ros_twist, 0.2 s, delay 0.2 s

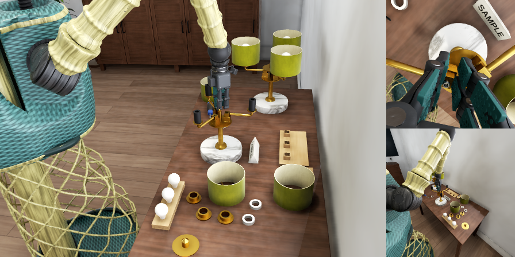R 652 -239 222, 0 0 -100, -13 -99 0, 16. Base. Camera 0 -1370 937, 35 77 -53, 89 -46 -7

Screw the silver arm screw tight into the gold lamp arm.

twist: {linear: {x: -0.020, y: 0.037, z: -0.003}, angular: {x: -0.01, y: 0.00, z: 2.03}}
gripper: {position: 0.016}
cmd_vel: {linear: {x: 0.000, y: 0.000}, angular: {z: 0.00}}
